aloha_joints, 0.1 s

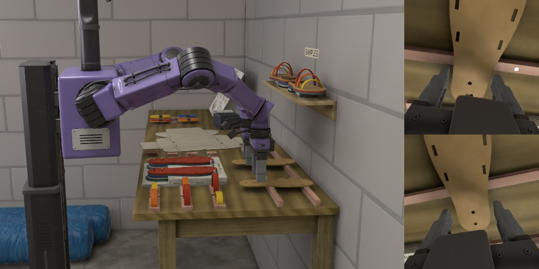R joints 117 22 43 85 -38 -71 70, 561 -150 52, 0 0 -100, -12 -99 0, 72. L joints 111 10 43 68 -30 -73 51, 597 98 34, 0 0 -100, -16 -99 0, 73. Torso joints 687. Base. Camera 96 -1624 520, 18 96 -21, 98 -19 0
[1.929, 0.166, 0.750, 1.191, -0.531, -1.269, 0.889, 0.77, 2.046, 0.391, 0.756, 1.481, -0.655, -1.247, 1.221, 0.77, 0.687, 0.000, 0.000, 0.000]

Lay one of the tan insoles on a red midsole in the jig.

[1.926, 0.165, 0.749, 1.188, -0.531, -1.268, 0.887, 0.52, 2.046, 0.390, 0.756, 1.480, -0.654, -1.247, 1.221, 0.77, 0.687, 0.000, 0.000, 0.000]
